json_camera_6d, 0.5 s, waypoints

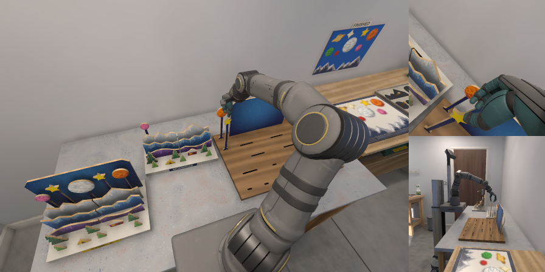R 95 -97 771, 3 72 69, -30 -65 69, 17, tips 13 25 105, 18 54 106, 3 54 105. Base. Head -18 49. Camera 760, 0 -66 -75
{"arm": {"position": [0.095, -0.097, 0.771], "rotation": [-0.952, 0.228, -0.202, -0.304, -0.653, 0.693], "gripper": 0.017, "thumb": [0.013, 0.025, 0.105], "index": [0.018, 0.054, 0.106], "middle": [0.003, 0.054, 0.105]}, "base": [0.000, 0.000, 0.000], "head": [-0.314, 0.855]}

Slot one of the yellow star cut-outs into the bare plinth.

{"arm": {"position": [0.096, -0.069, 0.794], "rotation": [-0.952, 0.228, -0.202, -0.304, -0.654, 0.693], "gripper": 0.017, "thumb": [0.013, 0.024, 0.105], "index": [0.018, 0.054, 0.106], "middle": [0.003, 0.054, 0.105]}, "base": [0.000, 0.000, 0.000], "head": [-0.314, 0.854]}
